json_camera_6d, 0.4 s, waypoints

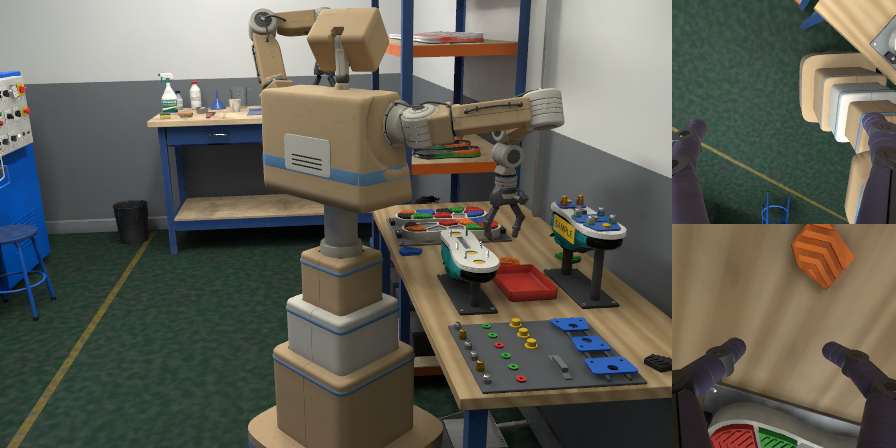R 480 32 1837, 3 95 30, -92 14 -36, 64, tips 0 -40 146, 0 40 146. L -37 -421 2237, 2 96 30, 68 20 -70, 126, tips 0 75 146, 0 -74 147. Base. Camera 649, -2 -95 -30
{"right": {"position": [0.480, 0.032, 1.837], "rotation": [0.390, 0.267, -0.881, -0.920, 0.144, -0.364], "gripper": 0.064, "thumb": [0.000, -0.040, 0.146], "index": [0.000, 0.040, 0.146]}, "left": {"position": [-0.037, -0.421, 2.237], "rotation": [0.733, -0.217, 0.645, 0.680, 0.202, -0.705], "gripper": 0.126, "thumb": [0.000, 0.075, 0.146], "index": [0.000, -0.074, 0.147]}, "base": [0.000, 0.000, 0.000]}

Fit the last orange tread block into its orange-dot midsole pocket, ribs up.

{"right": {"position": [0.483, 0.062, 1.775], "rotation": [-0.197, 0.296, -0.935, -0.980, -0.037, 0.194], "gripper": 0.064, "thumb": [0.000, -0.040, 0.146], "index": [0.000, 0.041, 0.147]}, "left": {"position": [-0.037, -0.421, 2.236], "rotation": [0.733, -0.217, 0.645, 0.680, 0.201, -0.705], "gripper": 0.126, "thumb": [0.000, 0.075, 0.146], "index": [0.000, -0.074, 0.147]}, "base": [0.000, 0.000, 0.000]}
